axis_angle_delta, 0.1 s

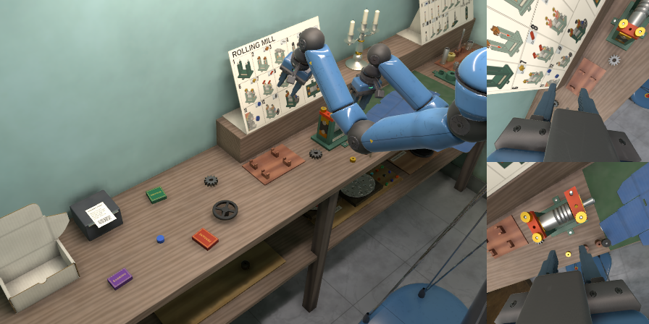R 587 -70 189, 17 5 -98, -24 -97 -10, 42. L 696 176 317, 39 -2 -92, -88 -30 -36, 44. Base. Camera -272 1177 1224, 57 -48 -67, -64 -77 1

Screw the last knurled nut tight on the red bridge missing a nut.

right position: -1.3 1.1 -0.1; rotation: -0.14 -0.17 0.98 9.2
left position: 0.0 0.0 0.0
base: 0.0 0.0 0.0
